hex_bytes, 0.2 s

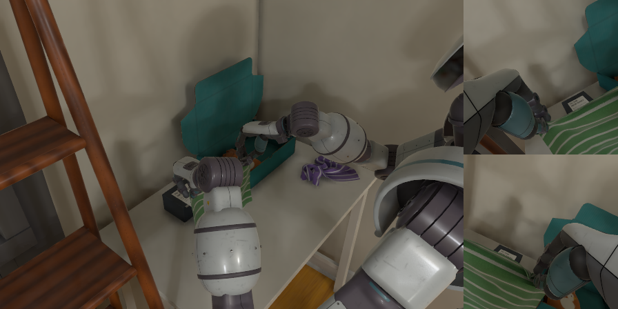R 34 754 1032, -31 95 3, -74 -26 62, 0, tips 22 51 151, 30 70 154, 6 69 153. L -125 730 839, -10 96 27, 71 26 -65, 0, tips 22 -50 154, 33 -63 155, 6 -63 155. Base. Camera 999, -1 58 81, 100 1 0

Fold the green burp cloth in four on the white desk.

7DC7F88B57FE7F37FBFFF8008008008008008008008008007EB8028A28007D37BBFFF800800800800800800800800800800800800
